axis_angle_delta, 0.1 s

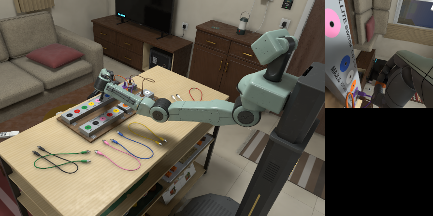R 890 39 117, 1 -88 -47, 99 -4 10, 0, tips 23 41 129, 25 66 130, 8 54 76, -13 52 67. Base. Camera -179 964 931, 49 -65 -58, -76 -64 9

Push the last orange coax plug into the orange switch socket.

position: 0.0 0.0 0.0; rotation: 0.90 0.41 0.12 0.2; gripper: 0.0; thumb: 0.1 0.5 -0.2; index: 0.1 -0.5 -0.3; middle: 0.0 0.0 0.0; ring: 0.0 0.0 0.0
base: 0.0 0.0 0.0
